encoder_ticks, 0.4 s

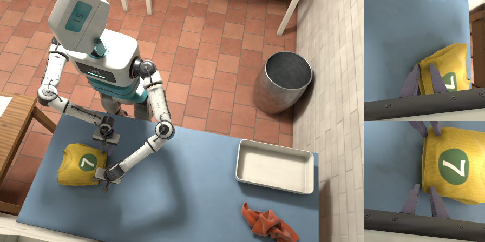R joints 94 -14 -115 83 76 -75 92, 432 99 61, 36 -11 -93, 15 -97 17, 28. L joints 75 40 -91 74 -72 49 34, 592 131 64, 20 -55 -81, 13 -81 57, 28. Torso joints 388. Base. Camera 718 653 1536, -38 -13 -91, -34 94 1
3118,1886,745,2998,2918,1196,3094,28,2902,2500,1011,2888,1227,2610,2433,28,388,0,0,2048

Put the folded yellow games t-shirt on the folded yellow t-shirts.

3145,1883,783,3011,2941,1165,3092,31,2931,2534,1017,2917,1230,2646,2443,31,388,0,0,2048
